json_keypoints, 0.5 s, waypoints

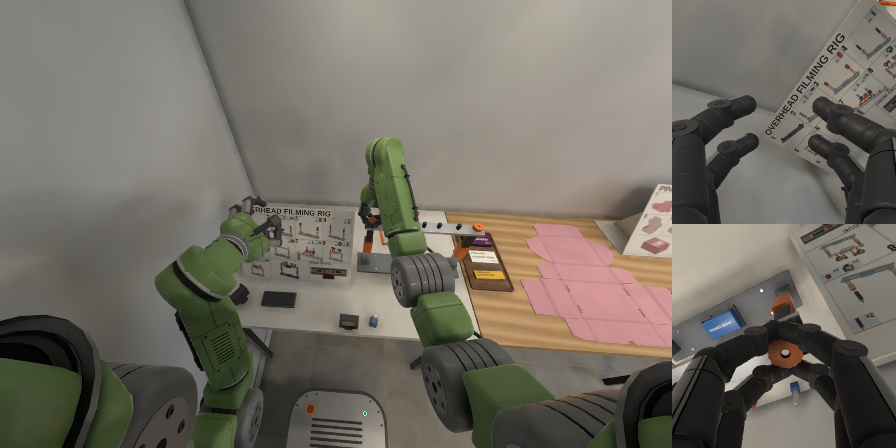R 622 -81 1072, 0 0 -100, 40 92 0, 0, tips 19 -8 147, 18 1 144, -18 11 146, -18 0 143. L 459 196 1247, 86 0 -51, -43 -54 -73, 45, tips 19 31 146, 18 -31 146, -18 -30 147, -18 31 147. Base. Camera 110 5 1668, 63 4 -77, 7 -100 0
{"right": {"points": [621.7, -81.6, 1191.6, 617.6, -90.6, 1071.6, 625.6, -72.3, 1071.6], "thumb": [18.8, -7.5, 146.7], "index": [18.4, 0.6, 143.9], "middle": [-18.4, 11.3, 145.7], "ring": [-18.4, 0.3, 143.4]}, "left": {"points": [355.1, 196.3, 1307.7, 444.5, 178.3, 1223.2, 472.5, 213.4, 1270.6], "thumb": [18.6, 30.6, 146.5], "index": [18.4, -30.7, 146.5], "middle": [-18.4, -30.3, 146.5], "ring": [-18.4, 30.6, 146.8]}, "base": [0.0, 0.0, 0.000]}

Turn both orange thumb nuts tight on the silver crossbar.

{"right": {"points": [620.7, -80.5, 1192.8, 611.3, -103.7, 1072.8, 632.0, -57.7, 1072.8], "thumb": [18.0, -23.5, 146.9], "index": [18.4, 26.0, 147.2], "middle": [-18.4, 20.7, 146.3], "ring": [-18.4, -25.8, 146.9]}, "left": {"points": [354.9, 196.5, 1307.7, 444.4, 178.6, 1223.2, 472.3, 213.5, 1270.5], "thumb": [18.6, 30.7, 146.4], "index": [18.4, -30.8, 146.4], "middle": [-18.4, -30.4, 146.4], "ring": [-18.4, 30.9, 146.7]}, "base": [0.0, -0.3, 0.000]}
